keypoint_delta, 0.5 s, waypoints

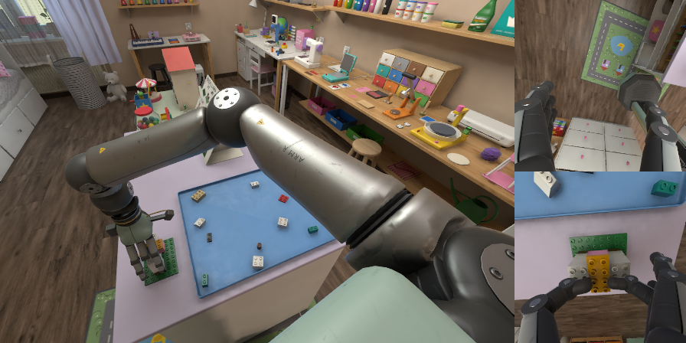R -307 577 293, 0 100 0, 39 0 -92, 18, tips 0 -19 126, 23 78 145, 0 16 128, -23 80 145. L -664 343 -60, 0 100 0, 85 0 52, 126, tips 0 76 145, 23 -74 147, 0 -74 147, -23 -74 147. Base. Head -32 43. Camera 674, 0 69 72, 100 0 0

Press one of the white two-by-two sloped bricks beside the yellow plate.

R630506586521500509479500493t500498502i500524484m500503503r500522485 L500501500 B500500500
